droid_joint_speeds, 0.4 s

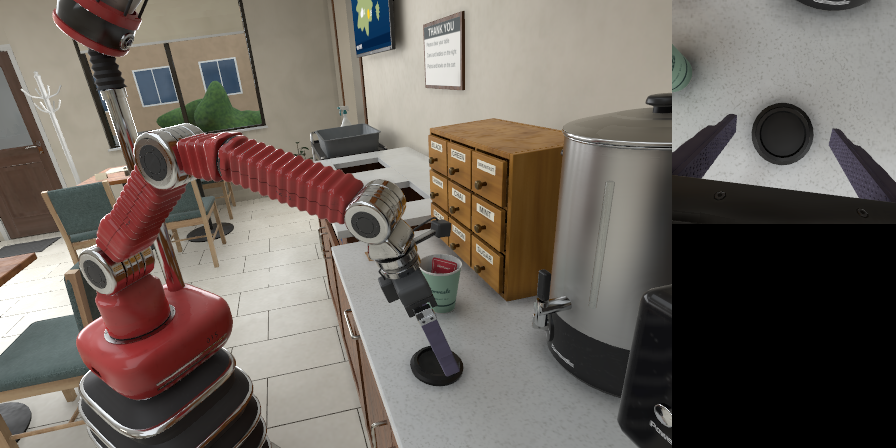R joints -10 44 65 11 55 -35, 773 180 927, 24 21 -95, 65 -76 0, 118. Camera 1002 -339 1392, -58 72 -37, 80 58 -13

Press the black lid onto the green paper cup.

[0.00, 0.05, 0.00, 0.01, -0.05, -0.04, 0.15]
